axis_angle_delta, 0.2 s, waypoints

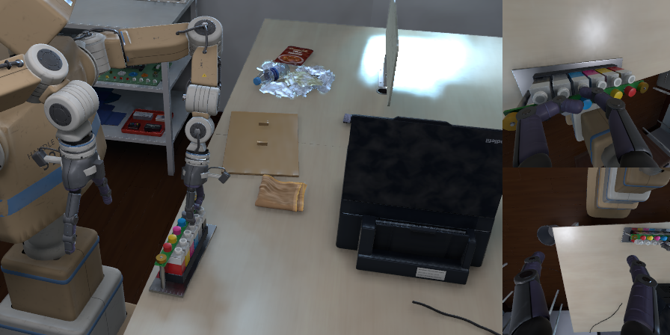R 278 -249 386, 0 0 -100, 0 100 0, 126, tips 0 -74 146, 0 74 147. L 336 130 116, 1 -35 -94, 0 -94 35, 0, tips 0 -3 143, 0 -12 109. Base. Camera 777 -1050 1094, -20 81 -55, 97 25 2

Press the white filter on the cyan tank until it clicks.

right position: 0.1 0.0 0.0; rotation: -0.41 0.91 -0.01 0.1; thumb: 0.0 0.0 0.0; index: 0.0 0.0 0.0
left position: -0.1 0.2 -1.3; rotation: 0.88 0.44 0.19 0.5; thumb: 0.0 0.2 0.3; index: 0.0 0.0 0.0
